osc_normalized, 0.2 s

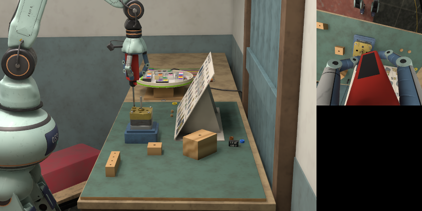R 398 89 256, -2 1 -100, 32 95 0, 39, tips 0 -27 144, 35 10 146, -10 17 143. Base. Camera 614 -1718 693, -7 95 -29, 100 6 -2

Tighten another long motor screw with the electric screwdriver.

[0.007, -0.001, 0.022, -0.002, -0.009, 0.007, 0.67, 0.000, 0.000, 0.000, 0.000, 0.000, 0.000, 0.000, 0.000, 0.000, 0.000, 0.000, 0.000]
